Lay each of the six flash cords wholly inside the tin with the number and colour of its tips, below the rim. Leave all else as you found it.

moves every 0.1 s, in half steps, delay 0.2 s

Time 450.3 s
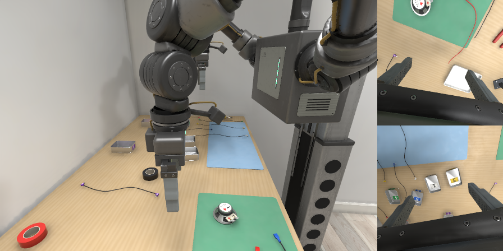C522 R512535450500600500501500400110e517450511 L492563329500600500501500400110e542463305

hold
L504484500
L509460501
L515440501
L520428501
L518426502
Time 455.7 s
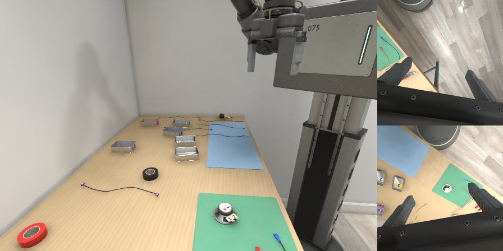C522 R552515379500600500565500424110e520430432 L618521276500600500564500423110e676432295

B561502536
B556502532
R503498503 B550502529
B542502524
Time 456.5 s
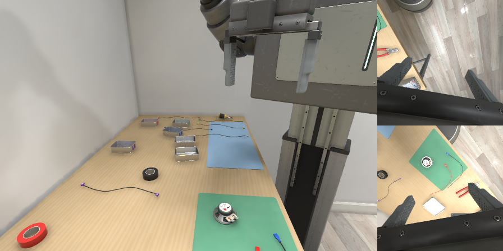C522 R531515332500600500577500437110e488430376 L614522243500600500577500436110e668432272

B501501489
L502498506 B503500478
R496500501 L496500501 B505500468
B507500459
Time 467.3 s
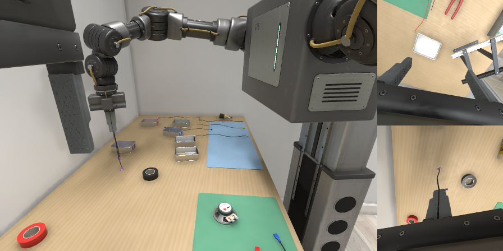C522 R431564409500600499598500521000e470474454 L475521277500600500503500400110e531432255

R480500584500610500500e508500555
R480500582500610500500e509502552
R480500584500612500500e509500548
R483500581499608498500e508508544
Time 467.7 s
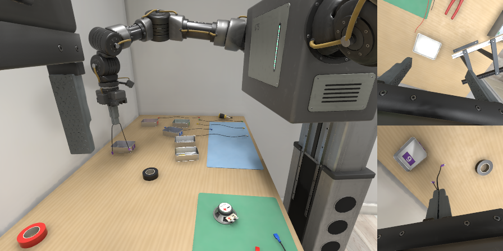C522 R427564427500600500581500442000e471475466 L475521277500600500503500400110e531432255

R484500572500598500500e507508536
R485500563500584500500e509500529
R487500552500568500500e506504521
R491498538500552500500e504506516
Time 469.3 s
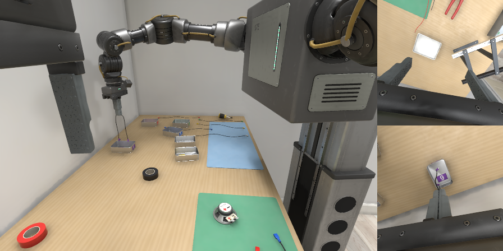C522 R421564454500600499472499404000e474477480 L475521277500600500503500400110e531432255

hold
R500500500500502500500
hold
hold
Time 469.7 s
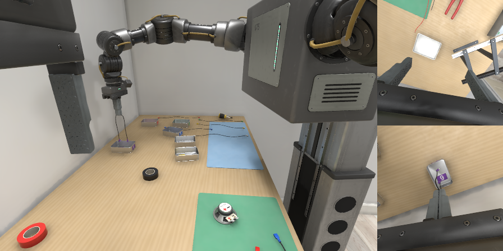C522 R421564454500600499472499404000e474477480 L475521277500600500503500400110e531432255

hold
hold
hold
hold
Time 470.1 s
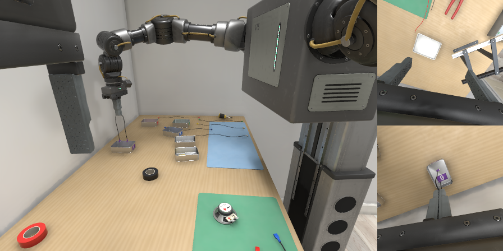C522 R421564454500600499471499404000e474477480 L475521277500600500503500400110e531432255

hold
hold
hold
hold
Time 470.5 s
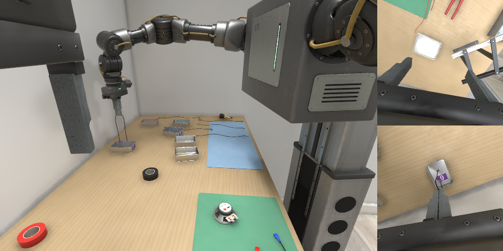C522 R421564454500600499471499404000e474477480 L475521277500600500503500400110e531432255

hold
hold
R498510501502500499500
R498524501
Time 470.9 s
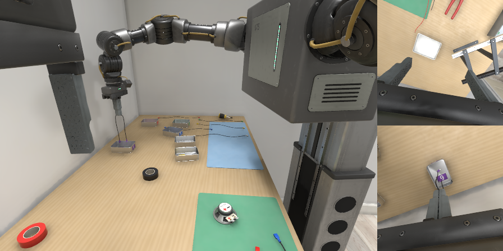C522 R421564454500600499471499404000e474477480 L475521277500600500503500400110e531432255

R498544501502498499500
R499560503500492500500
R499566503500476500500
R499564503501458502500
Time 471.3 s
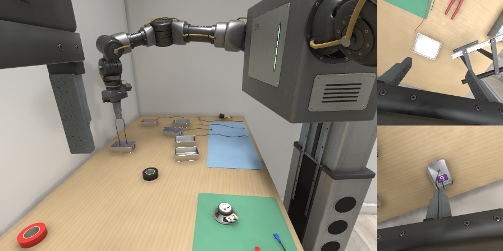C522 R420568454500600500471500404000e473481478 L475521277500600500503500400110e531432255

R500552500501434502500
R500536500500414500500e495502487
R500524500500400500500e496498491
R500516500500392500500e497512499
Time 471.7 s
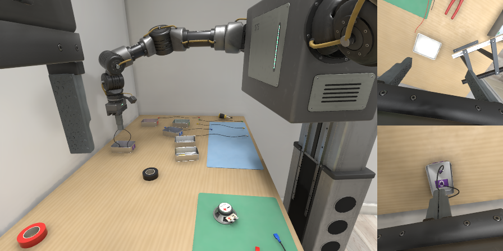C522 R420583454500600501503501400000e472488476 L475521277500600500503500400110e531432255

R502516499500388500500e501518502
R501516502500390500500e499508498
R501514502500390500500e497506497
R500514500500390500500e499510498
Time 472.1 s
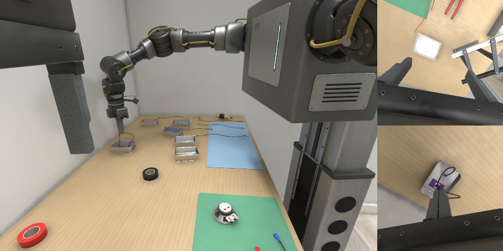C522 R420587454500600501573500432000e472490475 L475521277500600500503500400110e531432255

R499514498500388500500e499516498
R502516499500388500500e497514499
R500512500500388500500e497510497
R501516502500390500500e499510496
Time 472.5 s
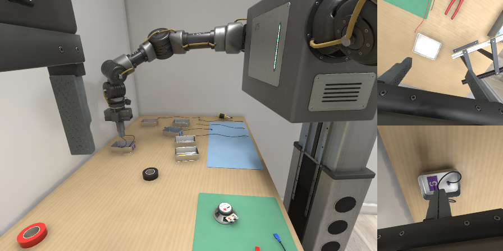C522 R420590454500600500600500497000e471492474 L475522277500600500503500400110e531432255

R500516500500390500500e496512495
R499514498500390500500e500508494
R500514500500390500500e499514496
R501514502500388500500e499516498
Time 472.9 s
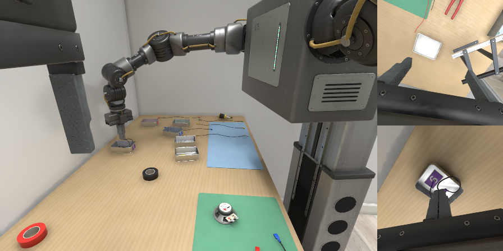C522 R420594454500600500561500580000e471494473 L475521277500600500503500400110e531432255

R501516502500388500500e501514497
R500516500500388500500e500508494
R500516500500388500500e500508494
R500514500500388500500e503508497
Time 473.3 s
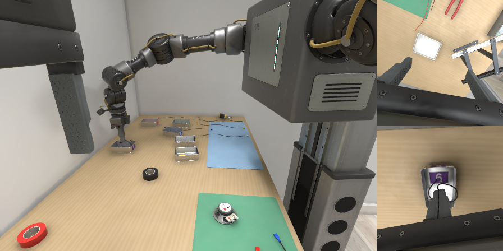C522 R420597454500600500492500600000e471497472 L475521277500600500503500400110e531432255

R500514500500388500500e504514499
R500512500500388500500e501512497
R500508500500390500500e499508498
R500506500500390500500
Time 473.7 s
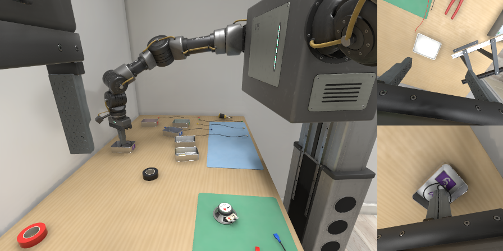C522 R420600454500600501415500552000e471499471 L475521277500600500503500400110e531432255

R500504500500402500500
R500500500500418500500
R501500502500450500500
R500500500500478500500
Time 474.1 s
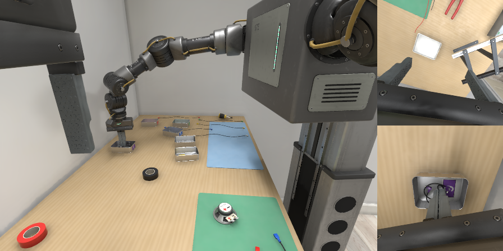C522 R420602454500600501401500484000e471499470 L475521277500600500503500400110e531432255

hold
hold
hold
hold
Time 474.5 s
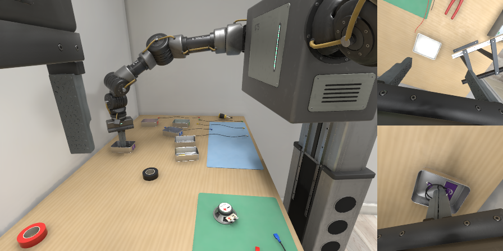C522 R420602454500600501412500453000e471497470 L475521277500600500503500400110e531432255

R503504501
R503508501497498499500
R500512500
R498512501
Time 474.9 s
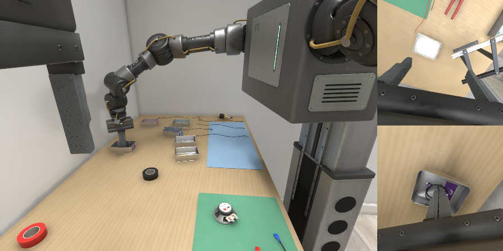C522 R420602454500600501412500453000e471497470 L475521277500600500503500400110e531432255

R500510500
R502510499500502500514
R500506500500518500500
R500502500500536500500
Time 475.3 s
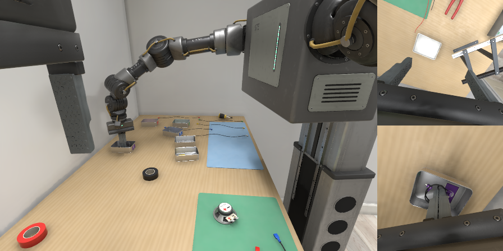C522 R420605454500600499412500452000e471500469 L475521277500600500503500400110e531432255

R500500500500554500500
R501500502500564500500
R501500502502546499500
hold
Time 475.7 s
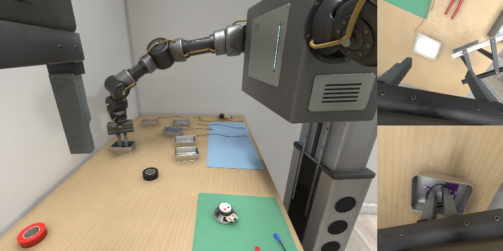C522 R420606454500600499403500476014e471502469 L475521277500600500503500400110e531432255

R499500498500502500500
hold
hold
R503486501500510500500
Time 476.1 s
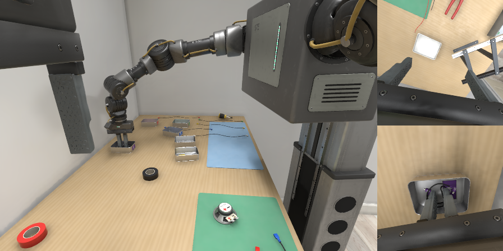C522 R420606454501600500400501496014e471503469 L475521277500600500503500400110e531432255

R503470501500526500500
R503450501501548502500
R505436502501570502500
R510436505500588500500
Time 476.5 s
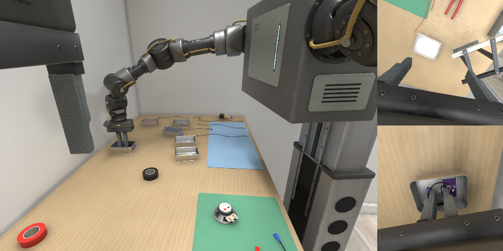C522 R421603454501600500400501505014e471501471 L475521277500600500503500400110e531432255

R515444507497600499500
R518452508499598498500
R516460509500586500500
R510476505500556500500e504484518
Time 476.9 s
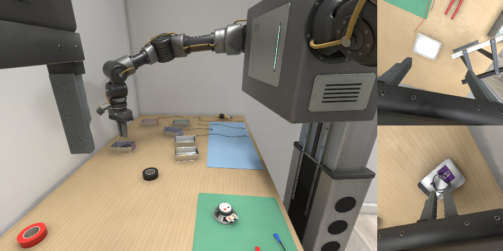C522 R423590455499600500422500562014e473495480 L475521277500600500503500400110e531432255

R505490502499526498500e501482502
Re499492496
hold
hold
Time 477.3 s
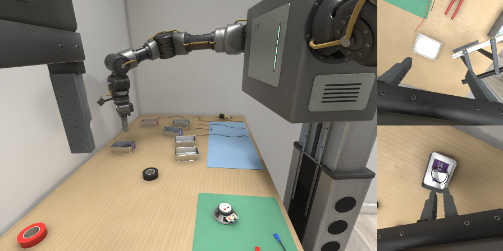C522 R425584457500600500456500590014e474492484 L475521277500600500503500400110e531432255

hold
R507500512500502500524
R515502529503504501500
R528504552501508502500
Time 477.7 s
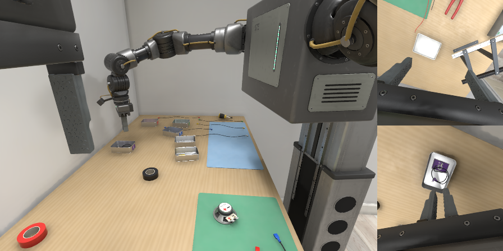C522 R425584456500600500456500590014e474492484 L475521277500600500503500400110e531432255

R539506575500512500500
R545506592499514498500
R550508599500514500500
R552508600500516500500
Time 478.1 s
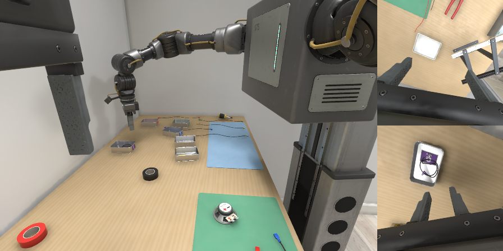C522 R430585467499600500462499592038e479492495 L475521276500600500503500400110e531432255

R553508602500516500500
R550508601500516500500
R550508601500516500500
R550508601499516498500
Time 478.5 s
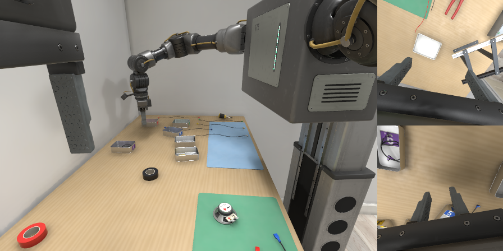C522 R441586489499600500472500596038e491492513 L475521277500600500503500400110e531432255

R550506599499514498500
R550506601500514500500
R552508598500516500500e560496541
R552508600500516500500e556496537
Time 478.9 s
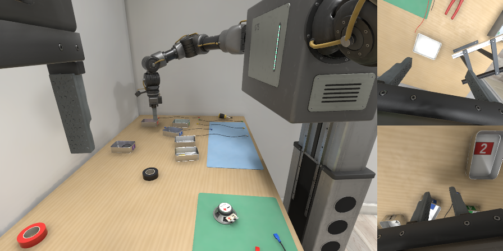C522 R452588511500600500484500599038e505493526 L475521277500600500503500400110e531432255

R550506599500516500500
R550508601502516499500
R550508601502516499500
R550508601500516500500
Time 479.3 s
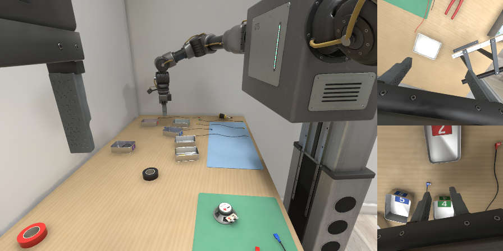C522 R463590532500600500496500600038e517493534 L475521277500600500503500400110e531432255

R549510597500514500500
R546516589501514502500
R539524575503512501500
R529532553502508499500
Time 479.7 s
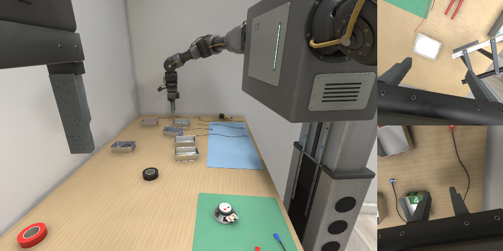C522 R472591552500600500506500600038e526494538 L475521277500600500503500400110e531432255

R513532529500504500500
R504522511
R501510502
R500502500
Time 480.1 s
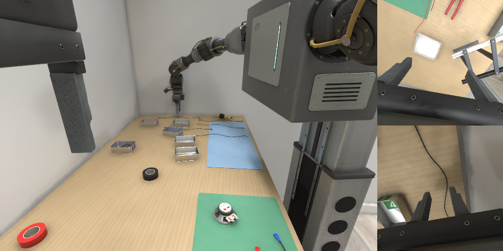C522 R479597566500600500514500599038e526498538 L475521277500600500503500400110e531432255

R500500500
hold
hold
R500500500500500500497
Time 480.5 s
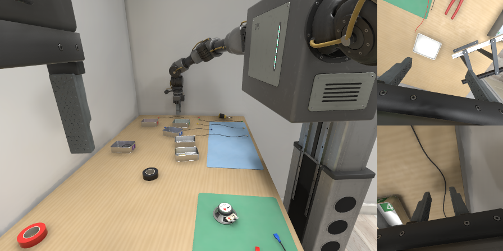C522 R480599567499600500514500599038e526499538 L475521277500600500503500400110e531432255

R503502503
R504506505
R505508507502502499500
R501510504501502497497
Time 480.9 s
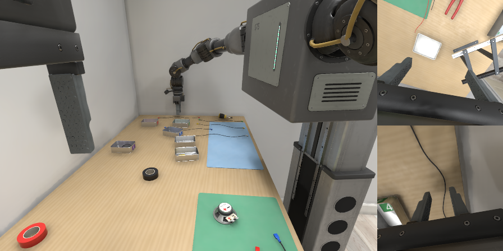C522 R480600567500600500514500599035e526499538 L475521277500600500503500400110e531432255

R500512500
R500512500
R500510500
R500510500
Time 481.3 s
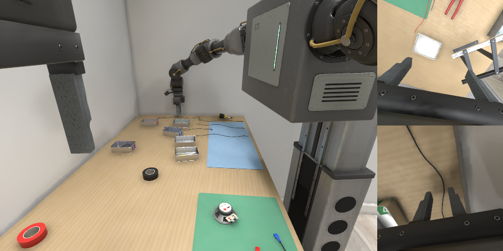C522 R480602568501600500515500599032e524501537 L475521277500600500503500400110e531432255

R500510500
R500512500501500502497
R500512500501500502497
R503510501
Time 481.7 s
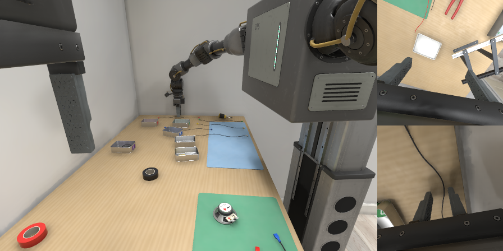C522 R480604568501600500515500599032e523502536 L475521277500600500503500400110e531432255

R500510500
R500510500
R500512500
R500512500
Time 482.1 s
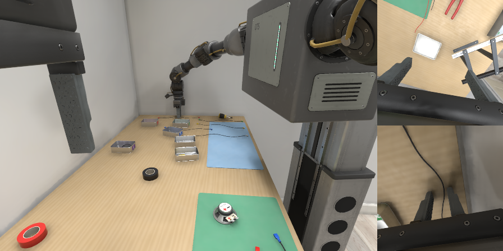C522 R480607568500600501515500599029e523504536 L475521277500600500503500400110e531432255

R500500500
hold
hold
hold
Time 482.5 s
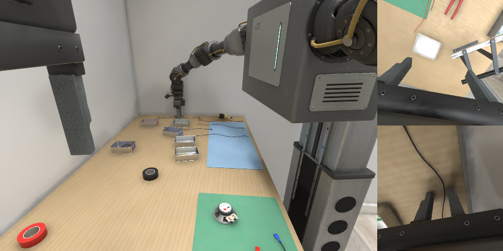C522 R480607568500600500515500599029e523504536 L475522276500600500503500400110e531432255

hold
hold
R500500500500498500500
R500498500499498498497
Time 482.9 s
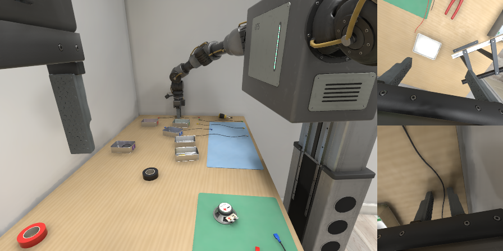C522 R480607568500600500515500599029e523504536 L475521277500600500503500400110e531432255

hold
hold
R500500500500500500497
hold
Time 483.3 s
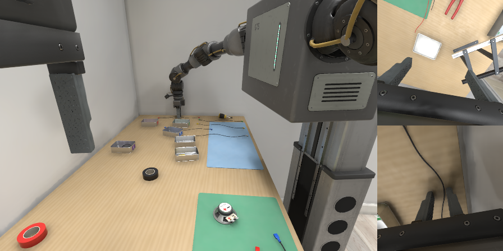C522 R480607568501600500514500599026e522504535 L475521277500600500503500400110e531432255

R500500500500500500497
hold
R500500500500500500497
hold
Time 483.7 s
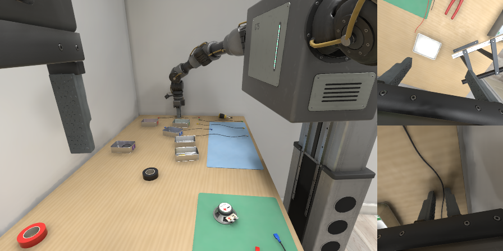C522 R480607568501600500514500599020e522504535 L475521277500600500503500400110e531432255

R500500500500500500497
hold
R500500500500500500497
hold
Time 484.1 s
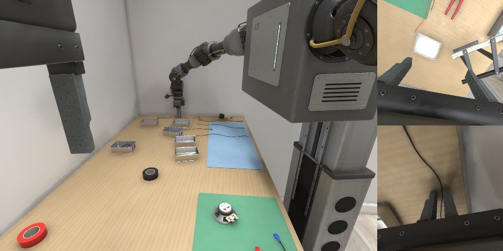C522 R480607568501600500514500599014e522504535 L475521277500600500503500400110e531432255

R502498499500500500497
hold
R500500500501500502497
hold
